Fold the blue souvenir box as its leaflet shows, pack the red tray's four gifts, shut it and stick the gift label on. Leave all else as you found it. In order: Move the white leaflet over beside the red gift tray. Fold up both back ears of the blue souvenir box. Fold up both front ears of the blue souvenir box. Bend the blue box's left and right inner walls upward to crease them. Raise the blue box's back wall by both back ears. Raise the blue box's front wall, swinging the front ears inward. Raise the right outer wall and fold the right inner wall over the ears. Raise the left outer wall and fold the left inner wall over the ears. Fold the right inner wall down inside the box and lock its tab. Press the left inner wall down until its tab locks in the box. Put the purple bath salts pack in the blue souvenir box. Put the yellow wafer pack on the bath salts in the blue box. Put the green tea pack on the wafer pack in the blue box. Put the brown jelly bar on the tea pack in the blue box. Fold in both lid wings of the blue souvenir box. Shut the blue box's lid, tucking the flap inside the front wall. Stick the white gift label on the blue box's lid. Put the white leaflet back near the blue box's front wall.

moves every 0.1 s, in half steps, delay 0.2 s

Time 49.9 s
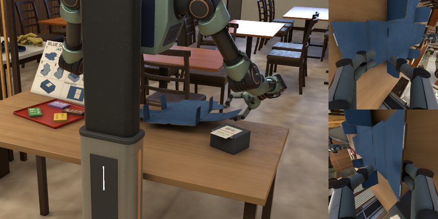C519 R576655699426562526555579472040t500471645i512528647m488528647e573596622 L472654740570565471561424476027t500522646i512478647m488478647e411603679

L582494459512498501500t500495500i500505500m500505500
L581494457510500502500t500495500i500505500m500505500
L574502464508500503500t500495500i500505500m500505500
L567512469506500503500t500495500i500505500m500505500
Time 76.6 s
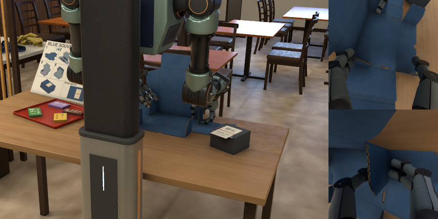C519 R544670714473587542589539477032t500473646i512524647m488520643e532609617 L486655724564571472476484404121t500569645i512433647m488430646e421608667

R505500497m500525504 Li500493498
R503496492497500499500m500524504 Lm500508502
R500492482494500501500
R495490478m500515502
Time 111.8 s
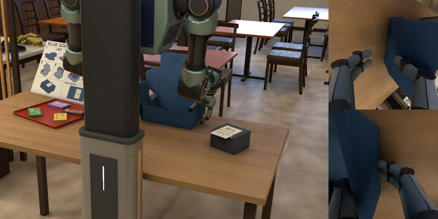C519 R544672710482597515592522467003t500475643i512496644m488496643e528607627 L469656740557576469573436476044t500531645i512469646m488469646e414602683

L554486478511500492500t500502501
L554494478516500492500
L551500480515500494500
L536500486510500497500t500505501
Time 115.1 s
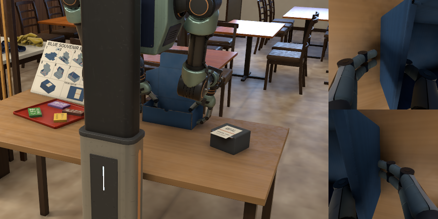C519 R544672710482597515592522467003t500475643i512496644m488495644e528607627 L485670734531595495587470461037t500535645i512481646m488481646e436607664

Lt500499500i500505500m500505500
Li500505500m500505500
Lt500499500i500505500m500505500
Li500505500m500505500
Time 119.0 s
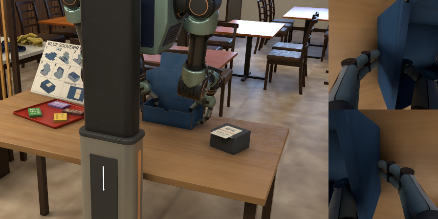C519 R544672710482597515592522467003t500475643i512496644m488495643e528607627 L487669733536593494586465462044t500539645i512478646m488478646e435607664

L502492499500502496500i500501500m500501500
L504492498499502494500i500503501m500503501
L504492498497500495500t500499501m500503501
L504492498497500495500t500498500
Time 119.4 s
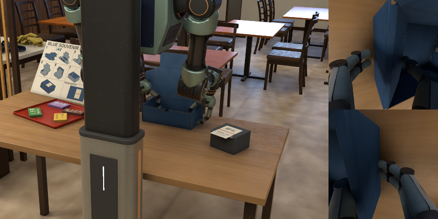C519 R544672710482597515592522467003t500475643i512496644m488495643e528607627 L488667733539592493584461462062t500547645i512468646m488468646e434608664

L502486499497500490500t500497500i500501500
L499482498495502487500t500497500
L496478500493502483500t500496500
L496474502492502481500t500494500i500505499m500506499
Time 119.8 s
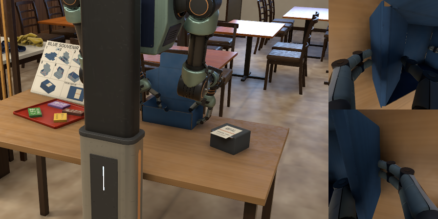C519 R544672710482597515592522467003t500475643i512496644m488495643e528607627 L488664732545589491581455463059t500545645i512470647m488470647e431608665

L496472502492502481500
L496474500492502481500t500495500i500507499m500507499
L496474500492502480500t500495500i500506499m500507499
L494476501492502480500i500506499m500506499
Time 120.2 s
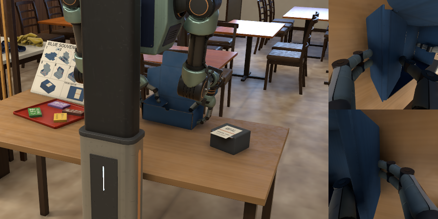C519 R544672710482597515592522467003t500476643i512496644m488496643e528607627 L488659732556582485574443464052t500541646i512472646m488472647e425608668

L496486502t500495499i500505499m500506499
L500494500498500496500t500495499i500505500m500506499
hold
Lm500506499
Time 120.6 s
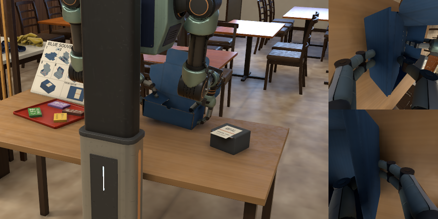C519 R544672710482597515592522467003t500476643i512497644m488496644e528607627 L487655733564574481567434466044t500537645i512476646m488476646e421607670

L502502499i500504499
Ri500482488 L505510497504500507500
L509520495506498515500m500505499
L512522496508498519500
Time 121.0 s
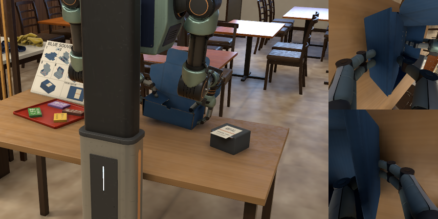C519 R544672710482597515592522467003t500476643i512497644m488496644e528607627 L487656733563576482568435466042t500536645i512477646m488477646e422607669

L509524495508498519500t500497500
L507524496508498519500
L505524497508498519500
L505514497
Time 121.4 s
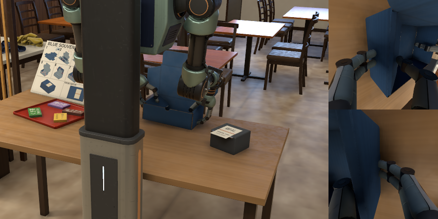C519 R544672710482597515592522467003t500476643i512497644m488496643e528607627 L488662732550585487578449463039t500534645i512478646m488478646e428608667

Li500503500m500505499
L505502497
hold
hold
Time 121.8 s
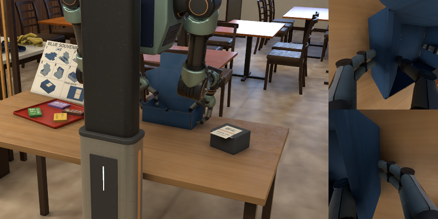C519 R544672710482597515592521467003t500475643i512496644m488496643e528607627 L488663732548587489579451463039t500534645i512478646m488478646e430608666

R499512494498500501500 L504506498502500504500
L502510499502500508500
L502512499503500510500
L502514499503498510500m500501500
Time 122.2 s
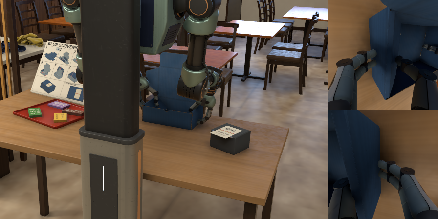C519 R544672710482597515592522467003t500475643i512496644m488496643e528607627 L487664733546588490580454463037t500534645i512479646m488480645e431608666

L500514500502498508500t500496499i500504499m500503500
L497512499502500508500
L497512499503500510500t500495500m500504500
L497512499503500510500t500495500i500503500m500504500
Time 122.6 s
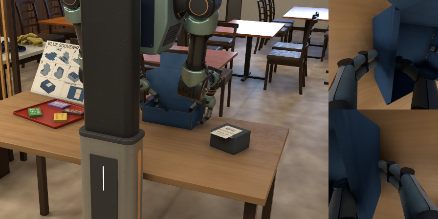C519 R544672710482597515592522467003t500475643i512496643m488496643e528607627 L487666733540591491583460462033t500532644i512482645m488482645e433607665

L498512501503500510500t500494500i500504500m500504500
Ri500483490m500487493 L496512502503498510500t500493499i500506499m500505499
L496510502502498508500t500493499i500506499m500506499
L496510500502500508500t500492498i500506499m500507499
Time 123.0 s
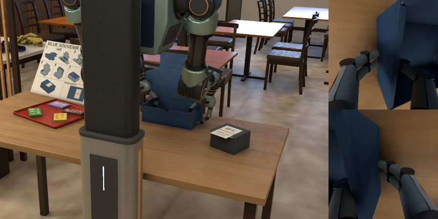C519 R544672710482597515592522467003t500475643i512496643m488496643e528607627 L486669733534594493586466462024t500527645i512486645m488486645e435607665

L497506499503500505500t500491498i500506499m500506499
L497506499t500489498
L497508499t500488497i500506498m500506498
L497510499t500487497i500506498m500507498
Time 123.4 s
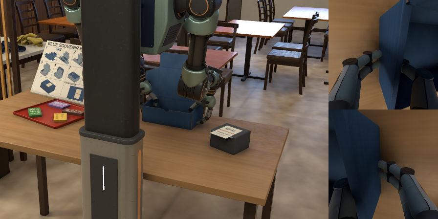C519 R544672710482597515592522467003t500475643i512496644m488496643e528606627 L486669734531595495587470462020t500527645i512490645m488490645e436607664

L497512499t500486496i500507498
L497516499t500485496
Lt500484495i500507497m500508497
Li500509496m500509496
hold
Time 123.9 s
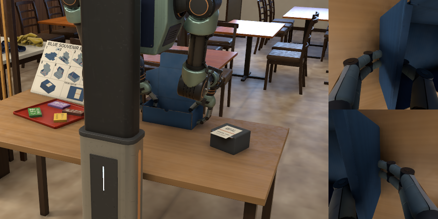C519 R544672710482597515592522467003t500475643i512496644m488496643e528606627 L486670734531595495587469462019t500527644i512491644m488491645e436607664

Lt500482494i500509496m500510496
Rt500519493i500487493m500490495
R498510496498500501500t500507498i500495498m500497498 Lt500480494i500510496m500510496
R498508496499502503500t500499500i500501500m500501500
R497506495500502504500t500498500i500502500m500502500 Lt500479493i500511496m500512495
R496504497500502504500t500498500i500504500m500503500
R497500499500502504500t500497500i500504500m500504500 Lt500477492i500513494m500513494
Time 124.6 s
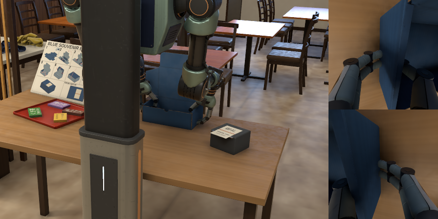C519 R544673709481597515591523466008t500473644i512498644m488497644e529607627 L486670734531595495587469462019t500527644i512491644m488491644e436607664

R497498499502502504500t500487501i500518501m500518501
R496494500502500504500t500483501i500525502m500534502 Lt500476491i500514494m500514494
R496490500503500505500t500483501i500525502m500526502
R496490502505500504500t500488500i500517501m500516501 Lt500474490i500515493m500515493
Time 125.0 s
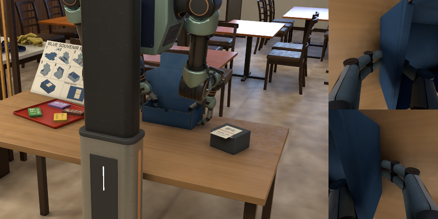C519 R543672709478596516590527465036t500460645i512513645m488514645e529607626 L486670734531595495587469462018t500527644i512491644m488491644e436607664

R496492502505500504500i500509501m500509501
R495490503503500505500t500498500m500507501 Lt500473490i500516493m500517493
R495488503503500505500t500501500m500503501
R495482503t500503501m500500501
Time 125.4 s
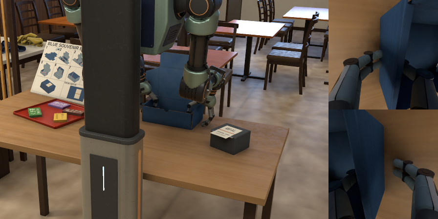C519 R542670710474595519589531466065t500448645i512529647m488531646e530607625 L486670734531595495587469462018t500526644i512491644m488491644e436607664

R495476503t500505501m500498500
R495472503t500506501
R495472503t500506500
R495472503t500505500
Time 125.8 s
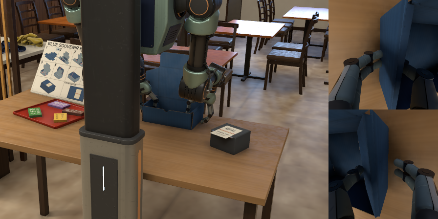C519 R541665710473594520588532466061t500451646i512530647m488531647e529607625 L486670734531595495587470462017t500526644i512492644m488492644e436607664

R496468502501498502500t500504500
R496458502502498504500t500503500
R496450502503500505500t500501500
R491446505502500508500t500503500
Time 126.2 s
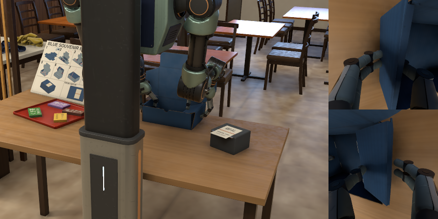C519 R540656711471594520588534467057t500457646i512531647m488530646e528607625 L486670734531595495587470462017t500526644i512492644m488492644e436607664

R485448506504498512500t500511500
R476470510505498513500t500509500i500498500
R473496509505500513500t500505499i500494499m500494499
R481514508t500500499i500494499
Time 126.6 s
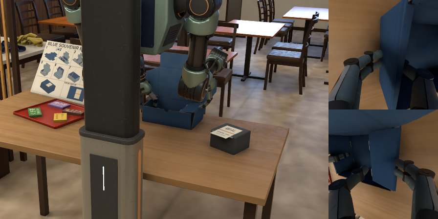C519 R537648712465591523586541469049t500464646i512530647m488531647e528607626 L486670734531595495587470462017t500526644i512492644m488492644e436607664

R490522503t500503499i500497499m500495500 Li500516492m500517491
R494526501t500504499i500498499m500497500
R496528500t500503501i500506501m500507502
Ri500508502m500511503
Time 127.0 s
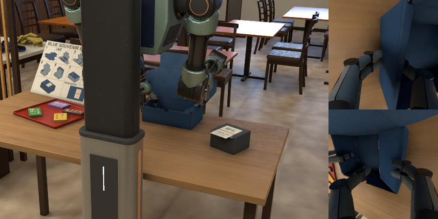C519 R535650713462589524584544470038t500467645i512523645m488521644e528607626 L486670734531595495587470462017t500526644i512492644m488492644e436607665

R497520499i500511503m500514504
Ri500512503m500516504
Ri500514503m500518504
Ri500515503m500519504
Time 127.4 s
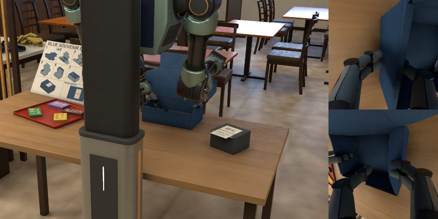C519 R534651713463589524585544470036t500468646i512523645m488521644e528607626 L486670734531595496587470462017t500526644i512492644m488492644e436607665

Ri500515503m500520504
R501520497i500515502m500520503
Ri500515502m500521503
Ri500515502m500522503
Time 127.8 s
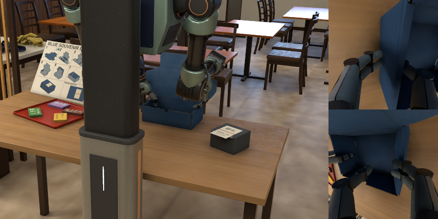C519 R534651713463589525585544469040t500469646i512527646m488525645e527607626 L486670734531595496587469462017t500526644i512492644m488492644e436607665

Rm500522503
Ri500515502m500523503
hold
Ri500515501m500524502
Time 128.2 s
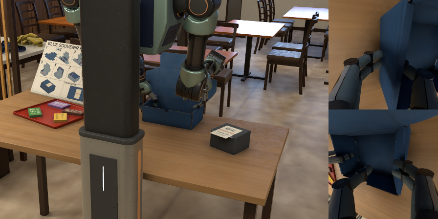C519 R534650714463589525585544470042t500469646i512528647m488526646e527607626 L486670734531595496587469462017t500526644i512492644m488492644e436607665

Ri500515501m500524502
Ri500515501m500525502
Ri500515501m500525502
Rm500525502
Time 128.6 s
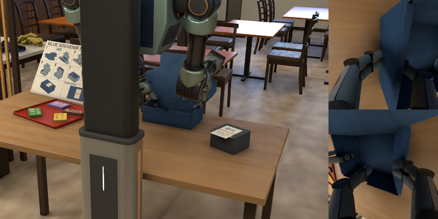C519 R534650714462589524585544470043t500469646i512530647m488527646e527607626 L486670734531595496587469462017t500526644i512492644m488492644e436607665

R507520496m500526502
R511508494499500503500
R514494493500500504500
R525492487503500510500m500524501
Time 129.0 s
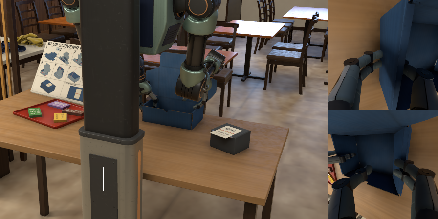C519 R534649714462589524584545469046t500469646i512533647m488531648e527607626 L486670734531595495587469462017t500526644i512492644m488492644e436607665

R533496485506498515500i500508500
R533508485508498519500i500502500m500516500
R529520487508498519500i500497500m500514500
R518536491507498517500i500492500m500512500
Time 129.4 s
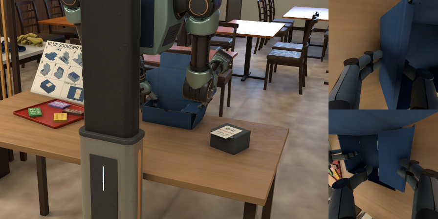C519 R538647711453584527580553472054t500468646i512542647m488538648e536608623 L486670734531595495587470462017t500526644i512492644m488492644e436607665

R506550495506500515500i500491499m500512500
R496558500501500506500i500494500m500515501
R486562503495500496500m500519503
R478564505494500489500i500504503m500525505
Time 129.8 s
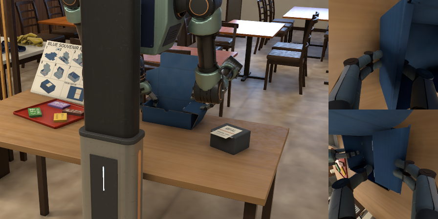C519 R542651710448580530576559474037t500468646i512524644m488521643e542607620 L486670734531595496587470462017t500525644i512491644m488491644e436607665

R478568505494500489500i500509505m500531507
R477578503492502489500i500513506m500535508
R499502507499500503500i500518507m500541508 L502504508498500501500i500519491m500519491
R502500504i500523507m500544508
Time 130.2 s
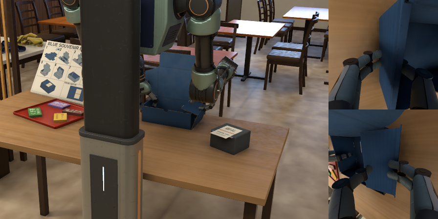C519 R541654711457586528582550472030t500468646i512516642m488514640e537607623 L485670734531595496588470462016t500523644i512490644m488491644e436607665

R504500503i500526508m500546508
Ri500521504m500540503
Ri500510501
Ri500499499m500520500
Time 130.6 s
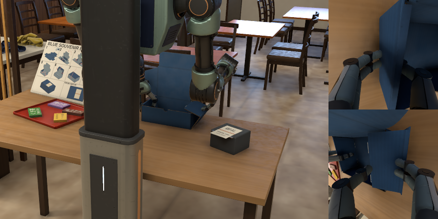C519 R543651712456585528581551472054t500468646i512539649m488541647e539608622 L485670734530595496588471462014t500522643i512491644m488491645e436607665

R490518503t500506499i500505497m500506498 Lt500479491m500520490
R489524501501500502500i500502498m500499499
R489528501499500498500t500506500i500498499m500496500
R490530498496500497500t500505500i500494500m500493501
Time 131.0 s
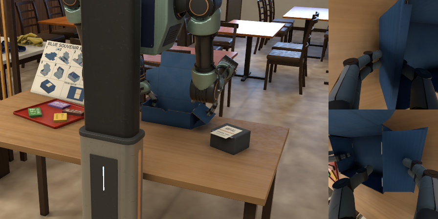C519 R543654712457586528582550472067t500473645i512550646m488562646e538608622 L485670735530595496588471462014t500522643i512491644m488491644e436607665

R493528499496500497500t500504500m500492501
R495526498497500495500t500505500i500495500m500492501
R496524497497500495500t500505500i500495500m500493501
R496524497497502495500t500505500i500495500m500493500
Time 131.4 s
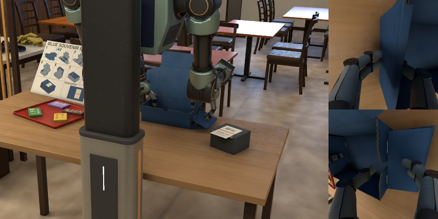C519 R541660712460588525584546470056t500478645i512545646m488558646e535608623 L485670735530595496588471462013t500522643i512491644m488491644e436607665

R499524498496502493500t500505500i500495500m500494500
R496522497496500493500t500505500i500495500m500494500
R496524497497500495500t500505500i500495500m500493501
R496526497497502495500t500499500i500495500m500493501
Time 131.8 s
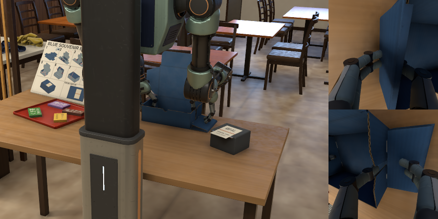C519 R541664711465591523586541469044t500484646i512539646m488552646e533607624 L485670735530595496588471462013t500522643i512491644m488491644e436607665

R495532496495502496500t500500499i500495500m500492501 L504504498499500498500
R493538495496500497500i500495500m500492501
R495536494498500496500i500495500m500493501
R490540494496500497500i500495500m500493503
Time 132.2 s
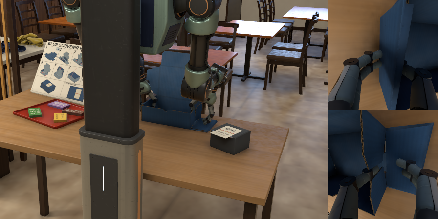C519 R542668711471594520588534466038t500483645i512533646m488544644e531607626 L485670735530595496588470462013t500521643i512491644m488491644e436607665

R487540496498500501500t500500501i500495500m500494503
Ri500495500m500495504 Lt500480492i500519490
R484534495502500508500t500501500i500495500 L505504497
Rt500501499i500495500m500495505
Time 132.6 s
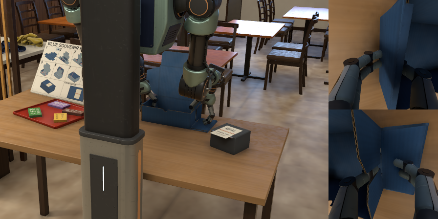C519 R542669711477596517589528465035t500481646i512527646m488539641e529606627 L485670735530595496588470462013t500521643i512491644m488491644e436607665

Ri500495500
R484530495t500485499i500506500m500490506 L505506497
R487526496t500483499m500491506 L505508497
R488522495t500485499i500508501m500495507 L504510498
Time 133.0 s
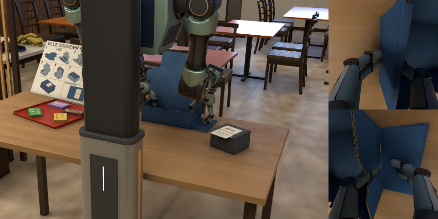C519 R542670711477596517590528465032t500478646i512523646m488532642e529606628 L485670735530595496588470462013t500521643i512491644m488491644e436607665

R490520494t500497499i500508501 L504512498
R492518493t500502500i500509502m500504506 L504514498
R493516495i500509502m500508505
R495510494i500509502m500511505
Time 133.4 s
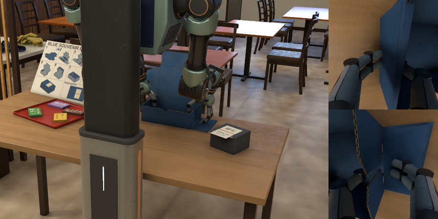C519 R541670711475595518589530466040t500466645i512526645m488521646e529606627 L485670735531595496587470462013t500522643i512492644m488492644e436607665

R495502494i500509502m500512504
R495492494m500513503
R496484493i500505501m500513502 L504512495t500477491i500516493m500516493
R500478496i500499500m500511500
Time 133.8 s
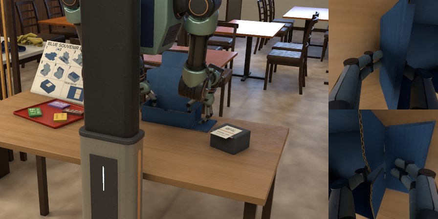C519 R540668711473595518589531466046t500468645i512534647m488527649e529607626 L485670735531595496587470462013t500522643i512492643m488492644e436607665

R501474497501500502500i500496499m500504498
R502470499502500504500i500495499m500497497
R501464497502500504500m500495497
R501462497502500504500
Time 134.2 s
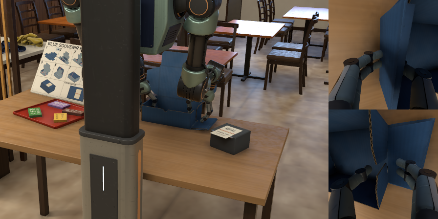C519 R540663710472594519588533466049t500468645i512533647m488535648e528607625 L485670735531595496587470462013t500522643i512492644m488492644e436607665

R500458496503500505500
R502458495503500505500m500499500
R502458495503500505500
R503456492503498505500
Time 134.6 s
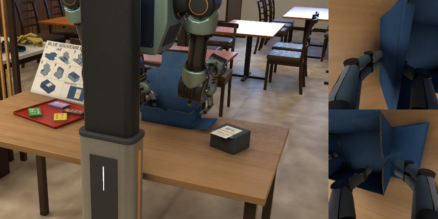C519 R540654709469593521587536467046t500468645i512531647m488531646e529607624 L485670735531595496587470462013t500522643i512492644m488492644e436607665

R505456488504498507500
R509460486503500505500
R510462485503500505500
R508470489
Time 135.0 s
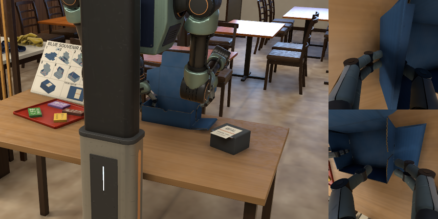C519 R541643707465591523586541468046t500468645i512531647m488531646e531608622 L485670735531595496587470462013t500522643i512492644m488492644e436607665

R506486495
hold
R500500500
hold
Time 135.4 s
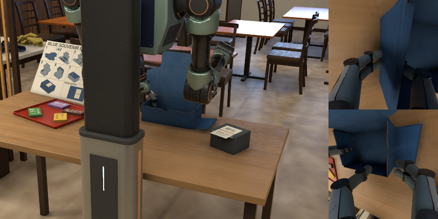C519 R542640706464590524585542469046t500468645i512531647m488531646e534608621 L485670735531595496587470462013t500522643i512492644m488492644e436607665

R498514505
R498540517499500498500
R497556524497500495500 Lt500478491i500517492m500517492
R495562525497500495500
R493558522498500496500
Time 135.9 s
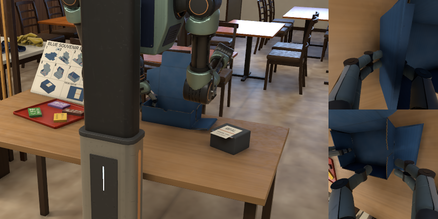C519 R541646708465591523586541468046t500468645i512531647m488531646e532608623 L485670735531595496587470462013t500521643i512492644m488492644e436607665

R494548514
R493540508
R488528506503500501500
R483516507503500505500
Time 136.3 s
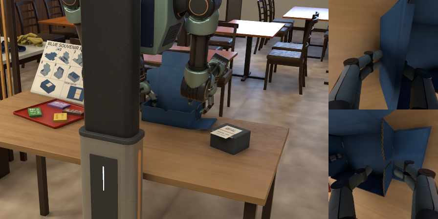C519 R540658712467592521586539468046t500468645i512531647m488531646e531607626 L485670735531595496587470462013t500522643i512492644m488492644e436607665

R480506506503500505500
R480502508503500505500
R477500508501500506500
R478498509502498508500
